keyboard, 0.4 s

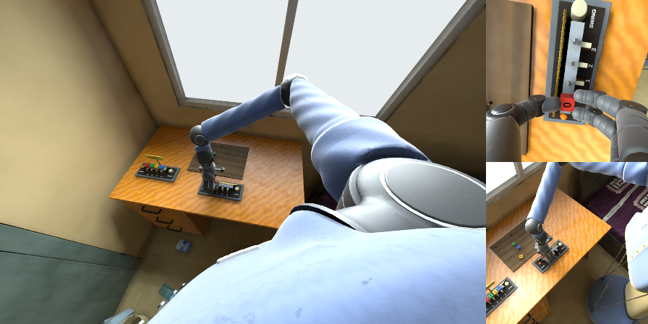R -182 845 481, 0 100 -1, -11 -1 -99, 17, tips 0 -20 157, 15 20 160, -15 19 159. Base. Head -30 53. Camera 1666, 0 80 60, 100 0 0

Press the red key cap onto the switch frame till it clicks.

> r2 s1 z2 thumb 0 -18 9 index 0 15 7 middle 0 14 6
